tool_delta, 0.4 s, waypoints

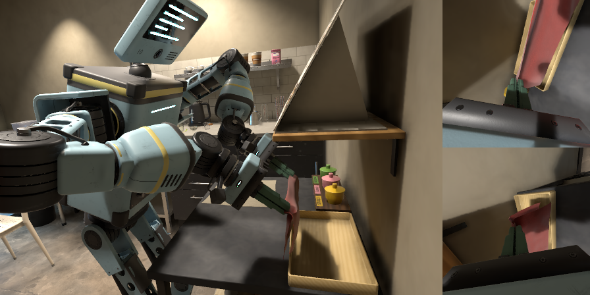R 107 272 521, 78 60 -16, -58 80 17, 2. L 168 274 714, 74 61 -29, -59 79 17, 2. Base. Camera 438, -2 24 97, 100 9 0

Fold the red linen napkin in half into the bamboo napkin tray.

R504465565516498499498 L495466565516502501498 B500500500
